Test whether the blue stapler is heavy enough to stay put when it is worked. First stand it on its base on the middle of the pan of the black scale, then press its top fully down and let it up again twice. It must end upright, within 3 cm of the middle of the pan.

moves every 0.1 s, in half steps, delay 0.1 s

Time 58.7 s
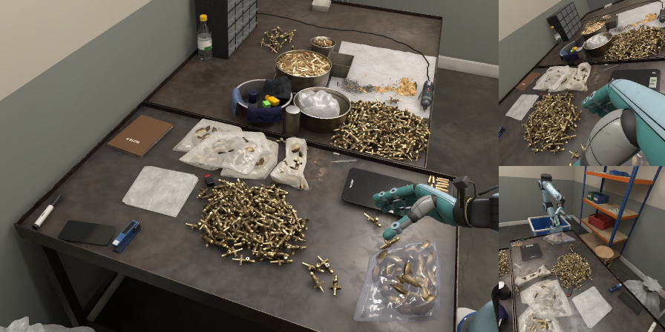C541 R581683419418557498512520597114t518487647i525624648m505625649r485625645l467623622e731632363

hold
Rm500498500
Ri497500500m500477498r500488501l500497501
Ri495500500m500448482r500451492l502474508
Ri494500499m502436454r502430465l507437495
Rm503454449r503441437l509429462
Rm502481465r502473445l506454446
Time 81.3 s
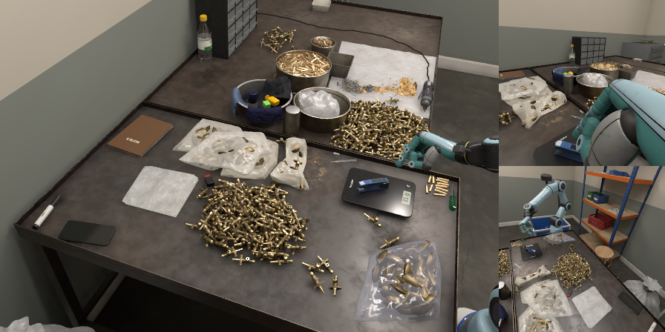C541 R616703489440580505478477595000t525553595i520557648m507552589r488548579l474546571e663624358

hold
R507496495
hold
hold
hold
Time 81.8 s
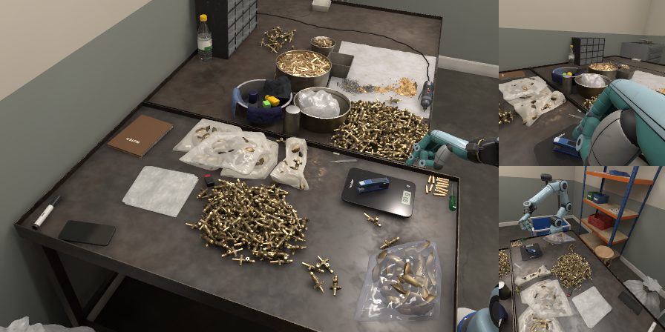C541 R620700486440580505478478595000t525553595i520557648m507552589r488548579l474546571e661623354

Rt500500503i500503501m500500501
Rt499499518i499520504m500501513r500499505l500500501
Rt497480544i500536505m499513538r499501528l501497517
Rt494448549i502557500m498548555r497532559l499512546
Rt495441531i505543497m498563544r497563557l494550555
Rt497456508i502525496m499550520r498573533l492576532
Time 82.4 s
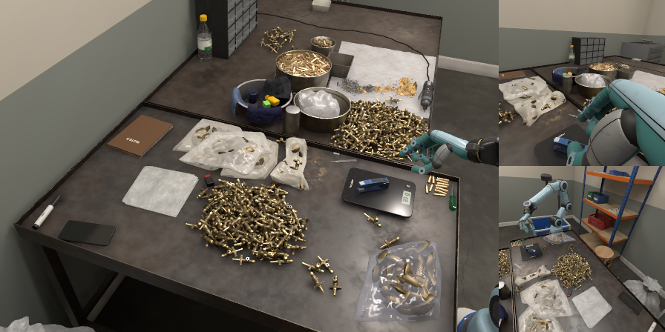C541 R620700486440580504477478595056t520520648i521606653m505580640r486561628l473548606e661623355

Rt499480497i503512497m500526502l495562504
Rt499492498m500514499r500517498l499528493
Rr500506499l500509495
Rm500505500
Rr500503500
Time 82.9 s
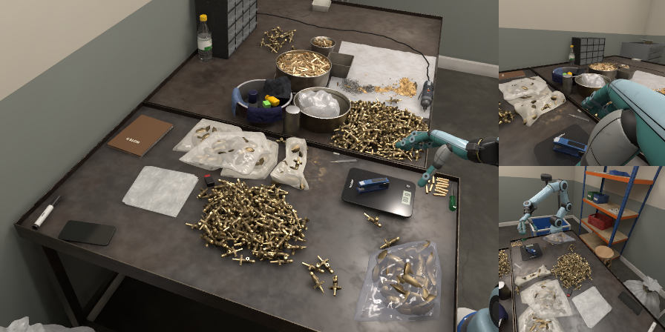C541 R620700486440580504477478595114t518487647i525624649m505624649r485623645l468618625e661623355

hold
hold
hold
hold
hold
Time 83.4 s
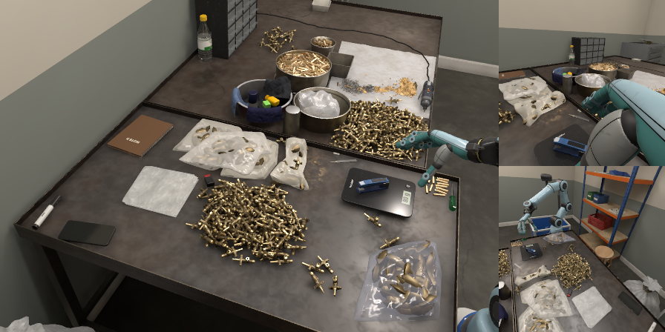C541 R620700486440580505477478595114t518487647i525624649m505625649r485625645l467619624e661623355

hold
hold
hold
hold
hold
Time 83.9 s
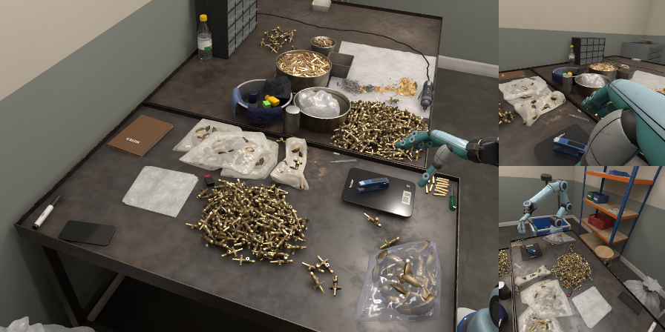C541 R620700486440580505477478595114t518487647i525624649m505625649r485625645l467619624e661623355

done
